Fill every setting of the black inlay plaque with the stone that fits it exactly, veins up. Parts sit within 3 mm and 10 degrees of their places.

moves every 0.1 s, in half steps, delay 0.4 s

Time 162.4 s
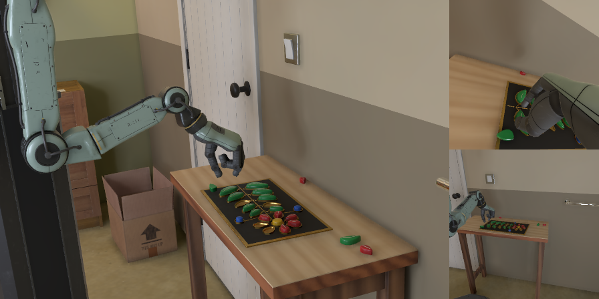C517 R491630624500599512600500497014t519533648i521580650m508552590r487548580e386592574

R476514517436480491500
R476516513443482491500
R479518511453484491500
R484516508465488492500
R491512504479494493500
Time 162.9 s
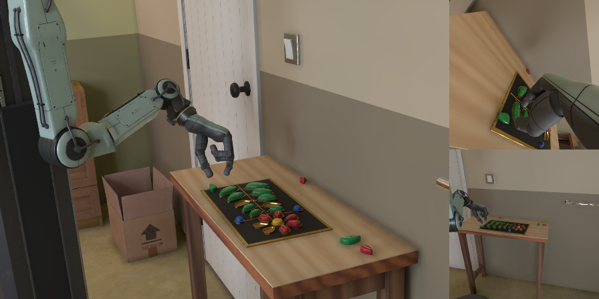C517 R485631626508587452599499516014t519532649i521580650m508552590r487548580e396593581

R496506501490498498500
hold
hold
R500504498502500500500
R500510498
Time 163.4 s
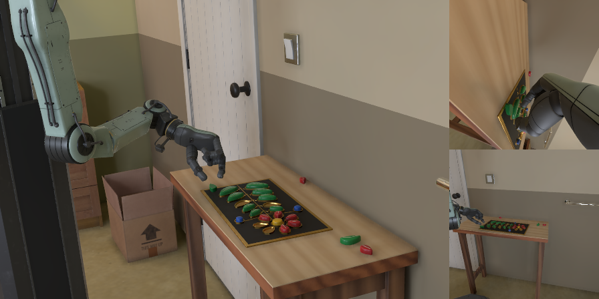C517 R480633628523561424596500528014t519532649i521580650m508552590r487548580e397592586

R500516498
R500520500
R500524500502500500500
R500522500
R500516500
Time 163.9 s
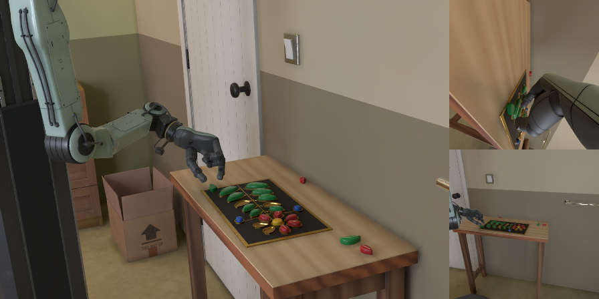C517 R480634628523559422596500529014t519532649i521580650m508552590r487548580e397592586

R500510500
hold
hold
hold
Rt500504500i500498500
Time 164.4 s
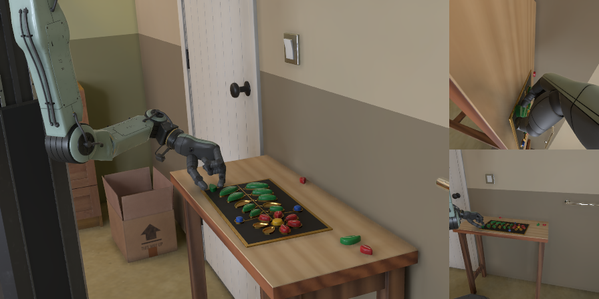C517 R480640628523559423596500529014t519532649i521580650m508552590r487548580e398592586

Rt500505500i500497500
Rt500505500
Rt500504500i500497500
Rt500504500i500497500
Ri500497500
Rt500504500i500496500
Rt500501499i500498499
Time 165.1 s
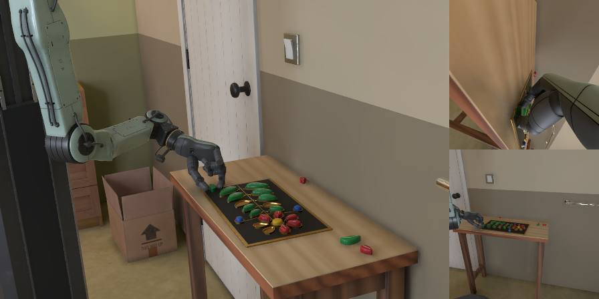C517 R480641628523560423596500529009t520537649i521577650m508552590r487548580e398592586

Rt501505498i501495498m500500497r500500497
Rt501507498i501494498m500499496r500500496
R500496500
R500488500m500500496r500500497
R500476500m500500496r500500497
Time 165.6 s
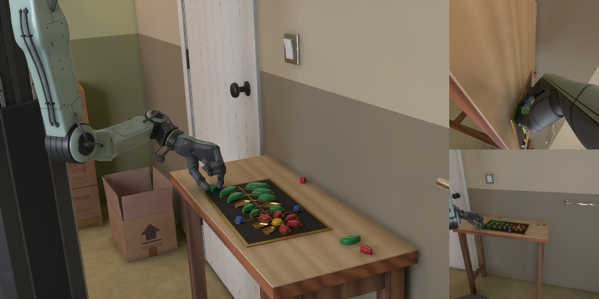C517 R480641628523560423596500529005t519539649i521575650m508552590r487548580e398592586

R500464502502500500500m500500496r500500497
R499462504507498504500m500500496r500501497
R498470508519496507500m500500496r500501497
R497478514533494510500
R496486518546492515500m500500497r500501497
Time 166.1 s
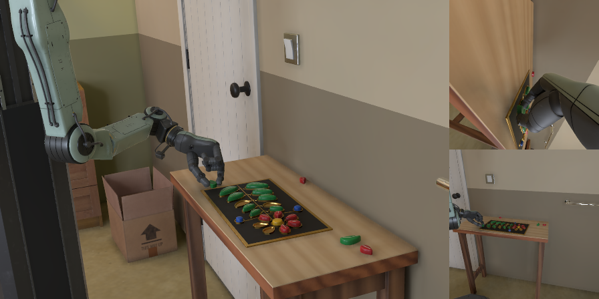C517 R480637628523560423596500529003t520541648i521575650m509552583r487549574e397592586

R495492519555490521500
R495494519557488521500m500501498r500501498
R495494519557488521500
R497496520552490523500m500502499r500501499
R498498518550492522500
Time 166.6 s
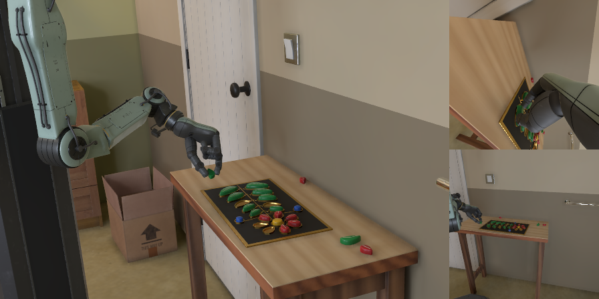C517 R479632633519582446594501534003t520541648i521575650m509552578r486550570e394593580

R498500516548492522500
R500500516546492523500
R500502516544490523500
R500504518542490522500
R498504518542492524500
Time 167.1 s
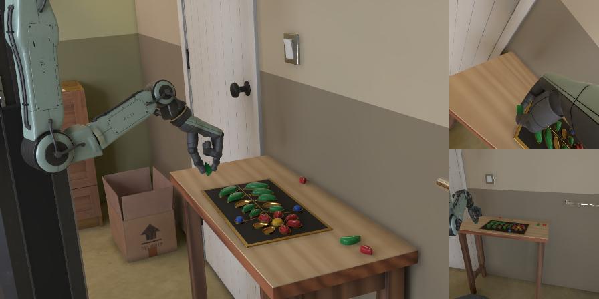C517 R478631640504599490590501543004t520541648i521575650m509554576r486551568e387592573

R500506518543492527500
R499510520545492529500
R499514522547490529500
R499516522545490529500
R501518521541492528500
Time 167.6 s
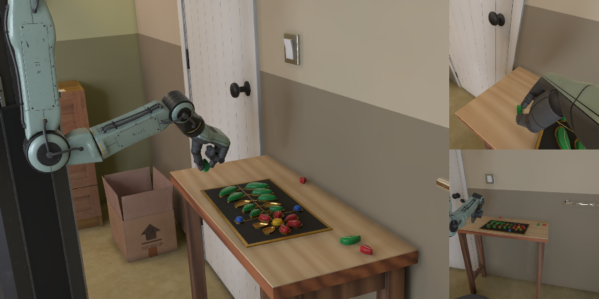C517 R476632647479592534586501552005t520541648i521575650m509554576r486551568e386592575

R500514516532494522500
R500508510519496515500
R499506504
R498506501501500502500
R498510500
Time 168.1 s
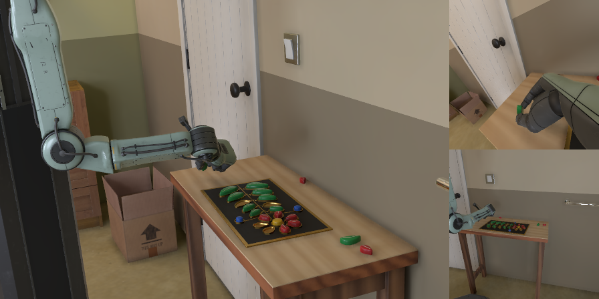C517 R475635654453562563580500559005t520541648i521575650m509554576r486551568e395593578

R500516500
R500518500
R500518500
R500514500
R500510500
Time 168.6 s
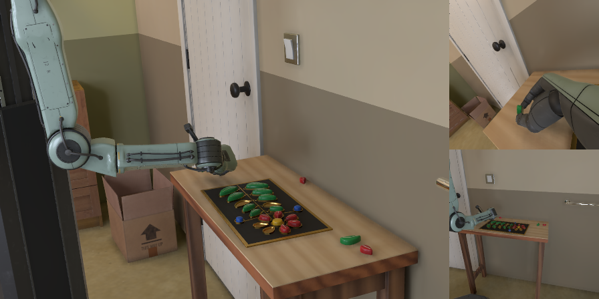C517 R475637655450556566580501560005t520541648i521575650m509554576r486551568e399593579

hold
hold
Rt500505499
Rt500502499i500497499
Rt501500500i500501500
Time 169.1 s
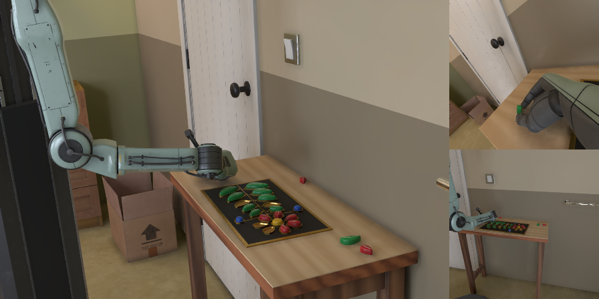C517 R475641655450556566580501560005t520541648i521575650m509554576r486551568e400592579

Rt500499500
Ri500501500
Rt500499500i500501500
Rt500498500i500502500
Rt500494500i499505500m500499502r500499502
Rt500493500m500499506r500498506
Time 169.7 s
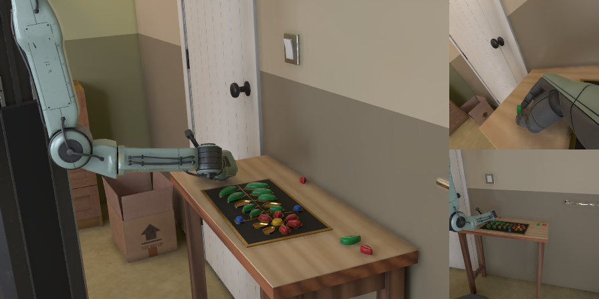C517 R475641655450556566580501560006t520539648i521576650m509554576r486551568e400592579

Rm499500507r500499506
Rm499500507r500499507
Ri500499500m499501505r500499506
Rt500499500i500499500m500500503r500499505
Rm500500503
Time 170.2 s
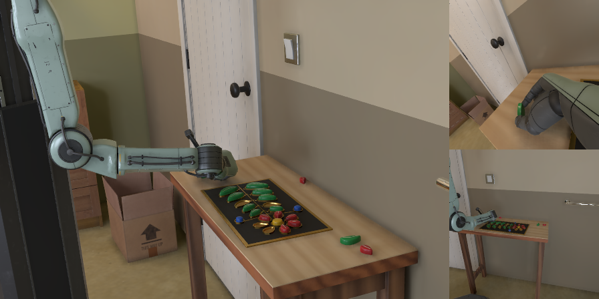C517 R475641655450556566580501560013t520534649i520581650m509553578r487550570e400592579

Rr500500502
R500496500m500500503r500500502
R500488500
R500474500m500500502
R498464500499500498500r500500499
